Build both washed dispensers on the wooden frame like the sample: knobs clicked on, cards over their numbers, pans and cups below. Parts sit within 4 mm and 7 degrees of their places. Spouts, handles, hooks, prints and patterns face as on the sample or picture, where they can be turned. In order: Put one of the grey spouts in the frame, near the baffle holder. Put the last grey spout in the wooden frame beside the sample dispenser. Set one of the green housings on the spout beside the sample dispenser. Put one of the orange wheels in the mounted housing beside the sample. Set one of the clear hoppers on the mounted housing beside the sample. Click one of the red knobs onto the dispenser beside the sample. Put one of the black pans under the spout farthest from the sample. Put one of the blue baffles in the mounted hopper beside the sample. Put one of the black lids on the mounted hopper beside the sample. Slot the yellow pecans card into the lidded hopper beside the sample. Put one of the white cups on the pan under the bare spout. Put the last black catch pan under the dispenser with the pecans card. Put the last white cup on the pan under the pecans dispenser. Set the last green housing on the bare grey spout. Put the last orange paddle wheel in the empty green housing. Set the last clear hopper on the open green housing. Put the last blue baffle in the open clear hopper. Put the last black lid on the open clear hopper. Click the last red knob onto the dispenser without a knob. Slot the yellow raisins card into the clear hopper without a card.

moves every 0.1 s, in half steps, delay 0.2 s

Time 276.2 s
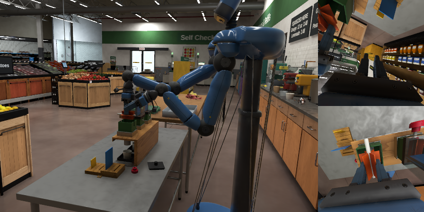C510 R453580622499600500524500597030e527540649 L455564583414550504503512401018e568585573

R500510498
R500510500
R500508500500502500500
R500510500
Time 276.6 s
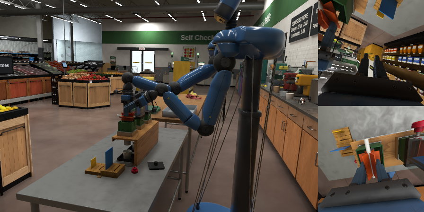C510 R453582622499600500524500597030e527540649 L455565583414550504503512401018e568585573

R500510500
R502510502
R502510500
R500510500
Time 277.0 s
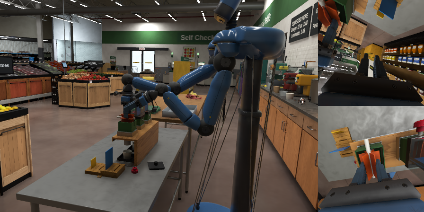C510 R453584622500600500525500597030e527540650 L455565583414550504503512401018e568585573

R500512500
R500512500
R502510500
R502510500
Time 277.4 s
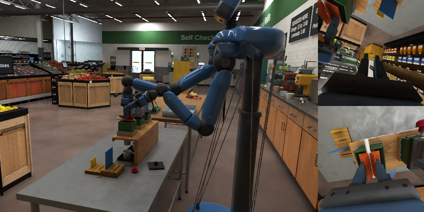C510 R453587622499600500525500597030e527541650 L455564583414550504503512401018e568585573

R502510500
R500510500
R500508500
R500504500
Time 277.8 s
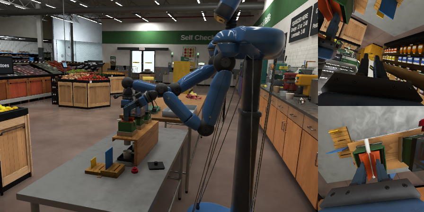C510 R453590622500600500525500597030e528542650 L455565583414550504503512401018e568585573

hold
hold
R500500500
R500512500
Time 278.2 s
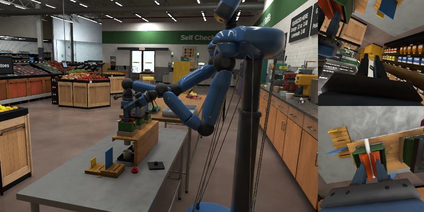C510 R453591622500600500525500597030e528542650 L455565583414550504503512401018e568585573

R502522500
R502524502
R500518500500500500511
R500510500
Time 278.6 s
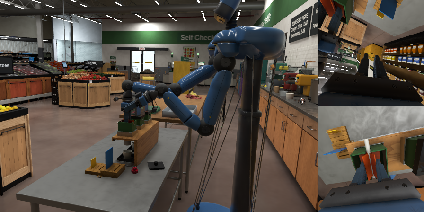C510 R453594622500600500525500597030e528542650 L455565583414550504503512401018e568585573

hold
hold
hold
hold
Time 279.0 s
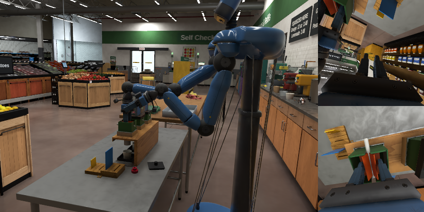C510 R453596622500600500525500597041e528543650 L455564583414550504503512401018e568585573

hold
hold
hold
R500484500 L498506498498506498500
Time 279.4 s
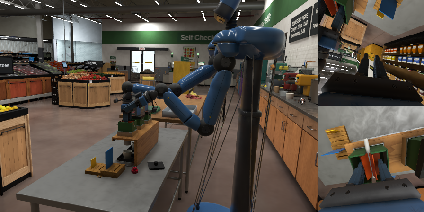C510 R453596622500600500525500597041e528543650 L455565583414550504503512401018e568585573

R500464500500500500482 L493512497495512495500
R500444500 L490520494492518492500
R496432501500502500500 L486526491489524488500
R485422507499508504500 L485532489487530488500
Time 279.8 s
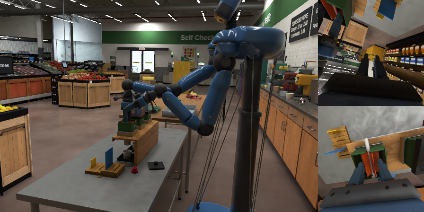C510 R453589622499600500525500597041e528542650 L454567583416553509495509401018e566584572

R474416514498516511500 L485534487487532488500
R466410524497524513500 L484536485485530489500
R464410531495530515500 L486538483485530489500
R463416537495534515500 L487540480485530489500
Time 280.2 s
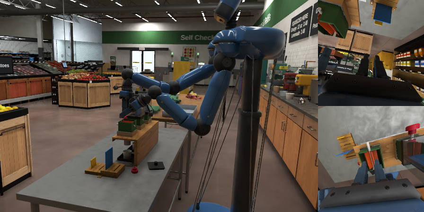C510 R448571625493600499535504593023e524537651 L450575580425562521473500404018e561583569

R466424542495534513500 L489540476485532489500
R469432546493534514500 L489540476486532491500
R472442549493536514500 L490540474484532491500
R475450553494536511500 L492540473484532491500
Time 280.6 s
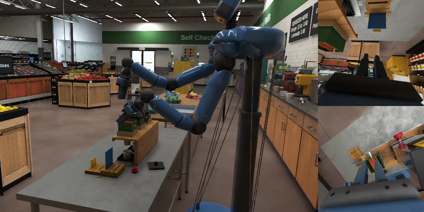C510 R441556633482598498555512583023e521532653 L448583576435570530453494412018e556581567

R480456556494534510500 L492540473486530491500
R482464559492536508500 L494542473486532491500
R483470563491536506500 L495542470486532493500
R488480566493536504500 L498540472488532492500
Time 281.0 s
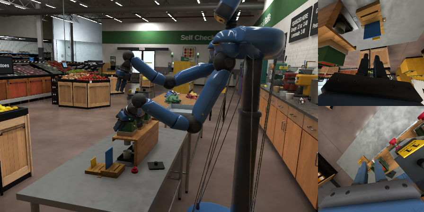C510 R436545644473596498573521564023e519530659 L446592570448577536433489427018e549578563

R491488570493536504500 L500538471488532490500
R494498573492536502500 L500536471488532492500
R494506575492538502500 L502536473488532492500
R496512577492538500500 L505534474488532490500
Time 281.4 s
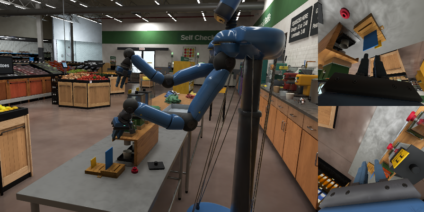C510 R433541659470595500587527540023e517529666 L445601563462584540416487447018e543574559

R499518578491536498500 L505532474488532490500
R502524582493536497500 L507530474488534492500
R502530584493536497500 L507526476488534492500
R504536583493536495500 L507524478488532490500
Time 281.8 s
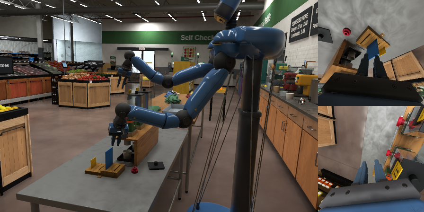C510 R432545676471596502595528512023e517530675 L446609558478589540405490471018e536569556

R508538584493536495500 L508520480490532490500
R513542585493536495500 L508516482490532490500
R515546585492536493500 L508512482488530490500
R517550584492536493500 L505508487490524492500
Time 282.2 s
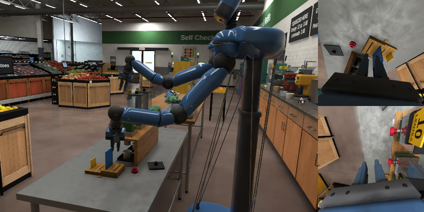C510 R434553695475597505595525484023e518533684 L447614553494593536400495497018e529563554

R521552585494536493500 L504504491495516495500
R525554587494536493500 L503500495498508498500
R527556584494536493500
R533558583494536491500
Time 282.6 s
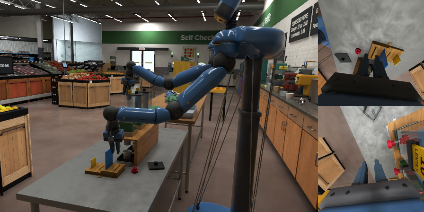C510 R438564714482598505588519457023e521535694 L449616550505595531401501513018e523558553

R537560582494536491500
R541562581494536493500 L500500500
R544564578494536491500
R547564574494536491500
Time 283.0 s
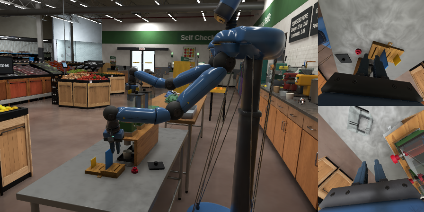C510 R446579734490599504572510431023e525537705 L449615550505595531401500513018e523558553

R550560569494534493500
R547554557496528493500
R541544546496524493500
R530532532497518495500
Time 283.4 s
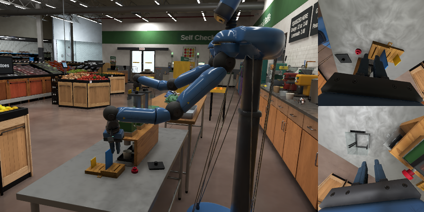C510 R456593749497600501552502415023e529539713 L449615550505595531401500513018e523558553

R519522520500512498500
R510510510
hold
hold
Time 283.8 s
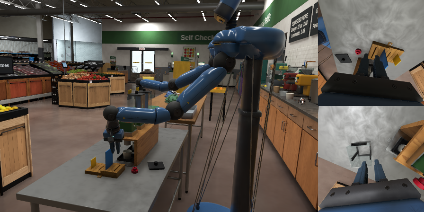C510 R461598754500600500544500410023e531539716 L449615550505595531401500513018e523558553

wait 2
B500500499
B504498493
B511494482
B517490472
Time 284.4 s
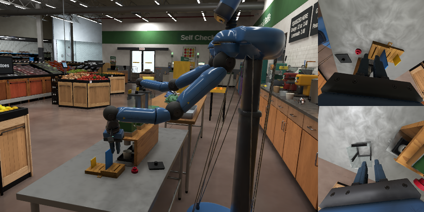C510 R461598755500600500544500410023e531540716 L448615550505595531401500513018e523558553

B520489467
R496508507498500499500 B518490471
B512493480
hold
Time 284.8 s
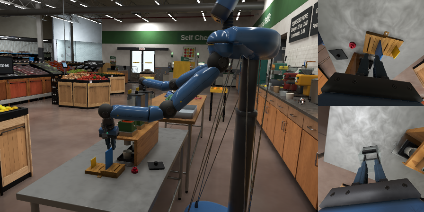C510 R466598770500600500537501407023e533540726 L438615567507595531402500520018e513558564

hold
hold
hold
hold
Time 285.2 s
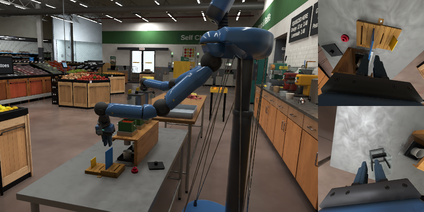C510 R468599778500600499534499406023e534539732 L433616576508595530403501524018e508558570

hold
hold
hold
hold
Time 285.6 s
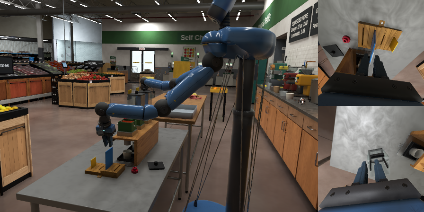C510 R468598777500600500534500406023e534539731 L434616575508595530403500524018e508558570

hold
R498502488
R493510479
R488516464
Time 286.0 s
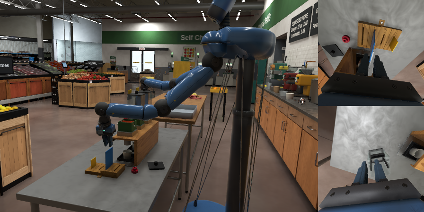C510 R469598777500600500534500406023e534540731 L434615575508595530403500524018e508558570

R487516449
R488520432
R488522428
R491526437
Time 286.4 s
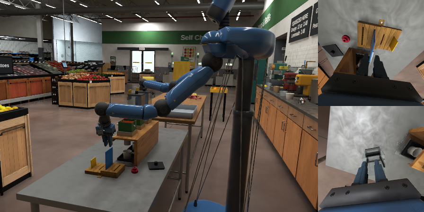C510 R466601769500600500534500406023e534544726 L433616576508595530403501524018e508558570

R495528455
R498530475501500502500
R499526490
R501514497
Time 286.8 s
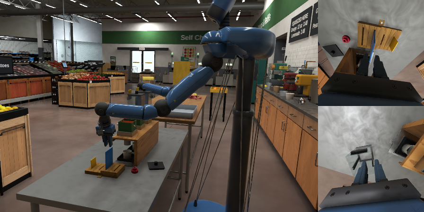C510 R464607756500600500534500406023e535550719 L434616575508595530403500524018e508558570

hold
hold
hold
hold
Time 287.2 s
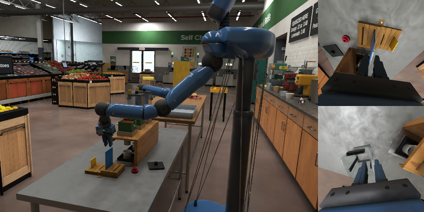C510 R464610755499600500534500406023e536552718 L434615575508595530403500524018e508558570

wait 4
R501500502
hold
hold
hold
R498512501499500498500 L499512504
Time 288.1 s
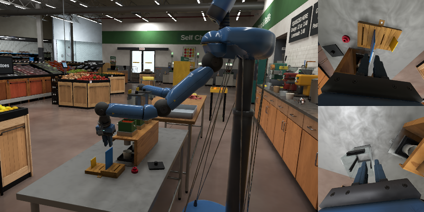C510 R464610755499600500534500406023e536552718 L433615575508595530403500524018e508558570

R496528499 L499526509499500503500
R496542499 L500538513
R498550501 L503544514
R501540502 L504538511
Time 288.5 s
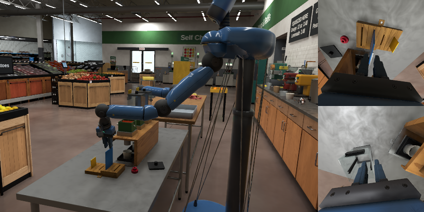C510 R464614755500600500534500406023e534550718 L433619577507595530403500524018e508559571

R500526500 L503526509
R502514499
hold
L502500499
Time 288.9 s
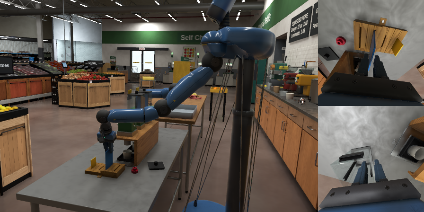C510 R463622755500600500534500406023e533548719 L434627579507595530403500524018e508559572

R500498500500502500477 L502500499500500500482
hold
hold
hold
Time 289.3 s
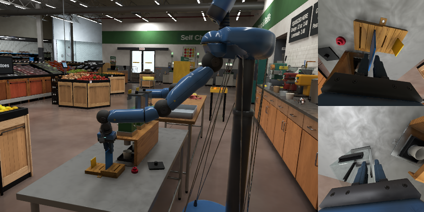C510 R464623755500600500533500406021e533548719 L434627579507595530403500524018e508559572

hold
hold
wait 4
L499500503
hold
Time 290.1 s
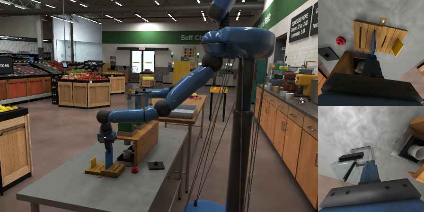C510 R464623755500600500533500406002e533548719 L434627579507595530403500524003e508559572

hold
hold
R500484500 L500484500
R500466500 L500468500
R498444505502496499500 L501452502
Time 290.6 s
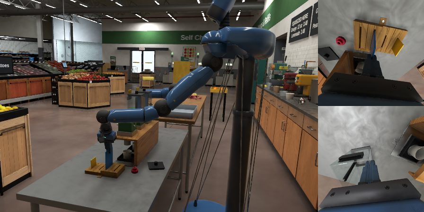C510 R464622755501600500533500406002e533548719 L434627579507595529403500524003e508559572

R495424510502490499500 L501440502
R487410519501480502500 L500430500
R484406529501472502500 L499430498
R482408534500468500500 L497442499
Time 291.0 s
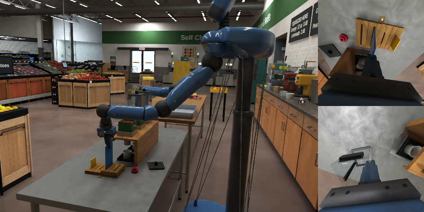C510 R463611756501600500536500407004e533548719 L434617580507595529403500524003e509560572

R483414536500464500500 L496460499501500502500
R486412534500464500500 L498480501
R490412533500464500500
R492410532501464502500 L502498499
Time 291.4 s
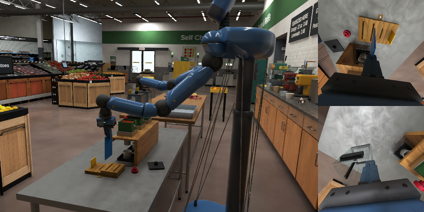C510 R459592763500600500558500418003e529538724 L433605579506595530403499524003e508559572

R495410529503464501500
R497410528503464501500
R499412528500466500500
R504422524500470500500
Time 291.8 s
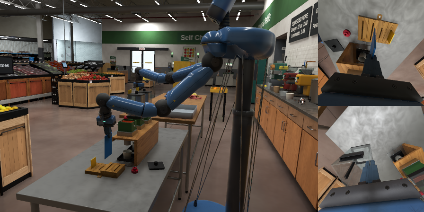C510 R457573770500600500578500437002e525525729 L433604580506595530403498524003e508559572

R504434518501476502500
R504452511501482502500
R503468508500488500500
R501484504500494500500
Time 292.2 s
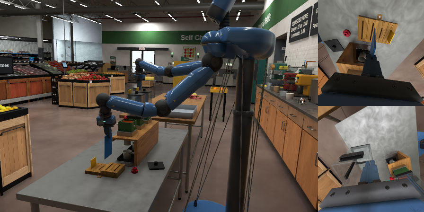C510 R457556775500600500590500457002e524513733 L433604579506595530403498524003e508559572

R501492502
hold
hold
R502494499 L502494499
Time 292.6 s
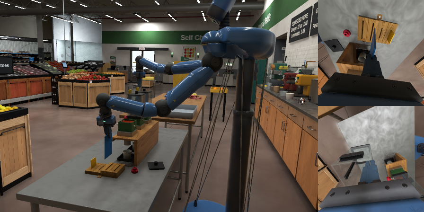C510 R458552776500600500593500462002e523510734 L433604579506595530403498524003e508559572

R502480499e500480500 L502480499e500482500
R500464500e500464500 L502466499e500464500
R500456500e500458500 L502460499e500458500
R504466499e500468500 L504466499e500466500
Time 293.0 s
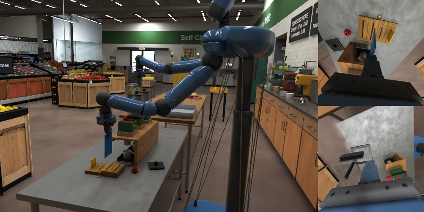C510 R458549777500600500593500462002e523508734 L433601580506595530403499524003e508558572

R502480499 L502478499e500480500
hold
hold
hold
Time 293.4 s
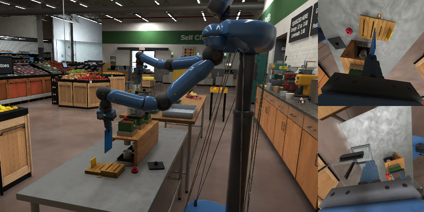C510 R458544776500600500592500462002e524501734 L433596579506595530403498524003e508550572

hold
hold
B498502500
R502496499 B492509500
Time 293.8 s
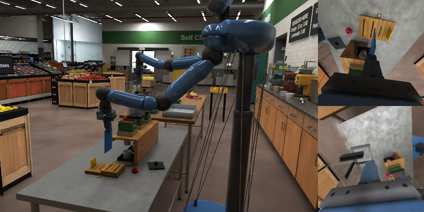C510 R458544776500600500592500462002e523501734 L433596580506595530403499524003e508550572

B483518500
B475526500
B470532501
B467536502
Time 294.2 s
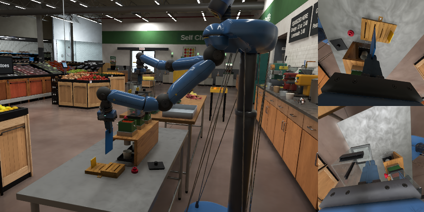C510 R460545772501600500592499462002e526501729 L436596575506595529403499524003e511550568

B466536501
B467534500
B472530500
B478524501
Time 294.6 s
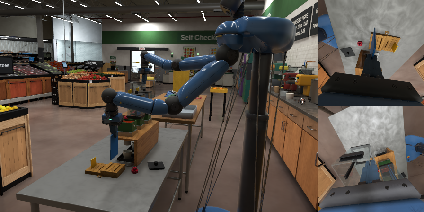C510 R472543750500600501593500462002e536501711 L447596553506595530403498524003e521550549

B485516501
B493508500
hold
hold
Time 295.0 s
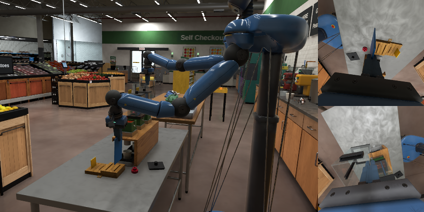C510 R478543739500600501593500462002e543501698 L454596542505595530403498523003e529550536

L497500505
hold
L503498495500500500500
hold
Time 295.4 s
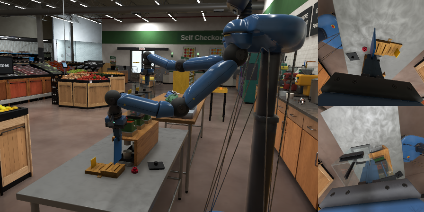C510 R477544741501600500593500462002e543501697 L453596544506595530403499524003e529550536

hold
hold
hold
R494488502501498504500
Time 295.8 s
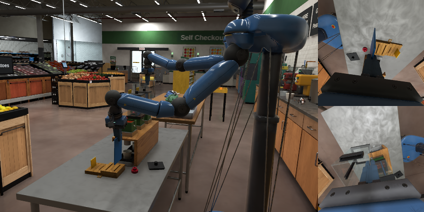C510 R477543739500600501593500462002e543501697 L454596542506595530403499523003e529550535

R489470499503494508500
R482450496506490511500
R474436492509486514500
R468420487510482518500
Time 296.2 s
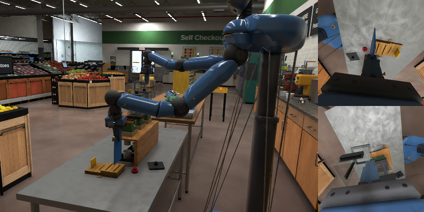C510 R475540740497600502594503465002e543501697 L453596543506595529403499524003e529550535

R463408485511480521500
R461402479514476523500
R464402474513474521500
R467404465515474520500
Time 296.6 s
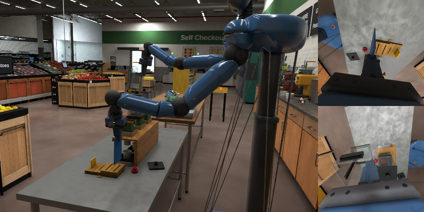C510 R468522737482598508596519480002e541498695 L453596542506595530403499523003e529550535

R469406458515474520500
R470412449514472516500
R470416443515470514500
R470428436515468512500
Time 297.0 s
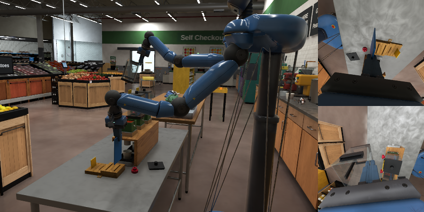C510 R460499727465593514594535506002e538492690 L453596543506595530403499524003e529550535

R469440428514468510500
R469452420513468508500
R469466415512466504500
R469482409511466501500
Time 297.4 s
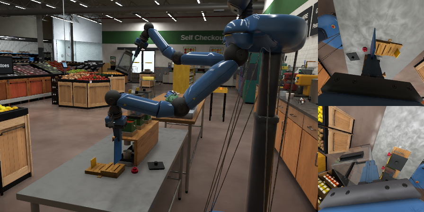C510 R453487714456588514587539529002e535489684 L453596543506595530403499523003e529550535

R471496406509466497500
R472516404508466491500
R474530405507466489500
R478542408506468487500
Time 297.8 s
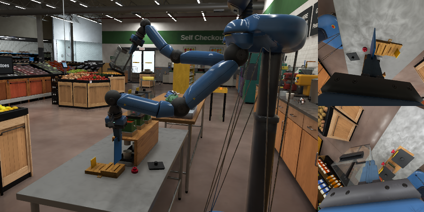C510 R447485694454588510577534554002e531486674 L453596542506595530403499523003e529550535

R481552411506470485500
R487560416503470484500
R493566418502472482500
R499570422502472480500
